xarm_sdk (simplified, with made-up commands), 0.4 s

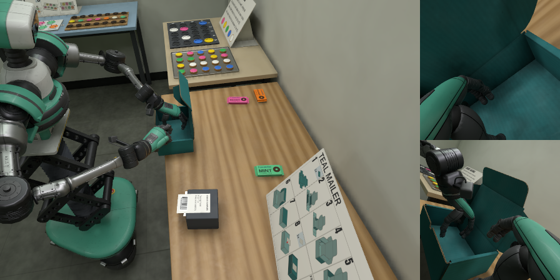R 489 -161 933, 24 50 -83, 63 58 53, 70, tips 15 4 124, 23 89 125, 7 89 125, -10 40 66, -21 39 60. L 541 13 841, 0 1 -100, -100 3 0, 58, tips 15 -10 124, 23 -84 125, 6 -84 125, -10 -40 66, -22 -39 59. Base. Camera 573 -974 1706, 10 71 -70, 99 -16 -3
right.set_servo_cartesian([488.8, -161.4, 932.9, 147.6, -10.0, 138.9])
right.set_gripper_position(620)
right.move_thumb(15.2, 4.2, 124.4)
right.move_index(23.2, 89.2, 125.3)
right.move_middle(6.5, 89.4, 125.2)
right.move_ring(-9.5, 39.8, 65.8)
right.move_little(-21.3, 38.7, 59.7)
left.set_servo_cartesian([541.5, 13.1, 840.8, 179.8, 0.5, -91.6])
left.set_gripper_position(517)
left.move_thumb(15.1, -10.2, 124.1)
left.move_index(23.4, -83.6, 125.1)
left.move_middle(6.2, -83.6, 125.4)
left.move_ring(-9.5, -39.9, 66.0)
left.move_little(-21.6, -39.2, 59.2)
base.move(0.0, 0.0, 0.0)

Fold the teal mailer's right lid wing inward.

right.set_servo_cartesian([476.9, -189.9, 934.5, 139.9, -15.2, 132.2])
right.set_gripper_position(625)
right.move_thumb(14.9, 4.0, 124.3)
right.move_middle(6.5, 89.9, 125.0)
right.move_little(-21.1, 38.6, 59.7)
left.set_servo_cartesian([547.8, 13.4, 805.0, 179.2, 0.3, -91.6])
left.move_thumb(15.0, -10.1, 124.1)
left.move_index(23.4, -83.4, 125.1)
left.move_middle(6.2, -83.5, 125.4)
left.move_ring(-9.5, -39.9, 66.1)
left.move_little(-21.5, -39.3, 59.2)
base.move(0.1, 0.1, 0.0)
